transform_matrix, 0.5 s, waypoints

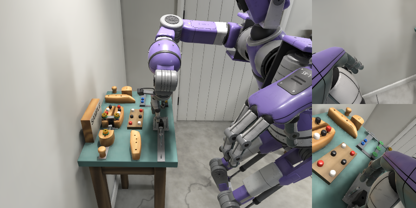R 443 -10 80, 0 4 -100, 13 -99 -4, 50, tips 14 14 124, 24 79 125, 7 79 125, -10 40 66. L 269 441 332, 0 0 -100, -98 -18 0, 96, tips 15 12 123, 21 -106 124, 4 -106 125, -13 -107 122. Base. Camera 438 709 573, 1 -85 -52, -100 -1 0
right matrix: 0.991 0.132 -0.002 0.443 0.131 -0.991 0.039 -0.010 0.003 -0.039 -0.999 0.080; gripper: 0.050; thumb: 0.014 0.014 0.124; index: 0.024 0.079 0.125; middle: 0.007 0.079 0.125; ring: -0.010 0.040 0.066
left matrix: 0.176 -0.984 -0.005 0.269 -0.984 -0.176 0.001 0.441 -0.001 0.005 -1.000 0.332; gripper: 0.096; thumb: 0.015 0.012 0.123; index: 0.021 -0.106 0.124; middle: 0.004 -0.106 0.125; ring: -0.013 -0.107 0.122
base: 0.000 0.000 0.000

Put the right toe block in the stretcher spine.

right matrix: 0.739 0.674 -0.006 0.475 0.674 -0.738 0.025 0.027 0.013 -0.022 -1.000 0.075; gripper: 0.051; thumb: 0.015 0.014 0.124; middle: 0.007 0.080 0.125; ring: -0.010 0.041 0.065
left matrix: 0.163 -0.987 -0.006 0.270 -0.987 -0.163 -0.003 0.440 0.002 0.006 -1.000 0.332
base: 0.000 0.000 -0.001
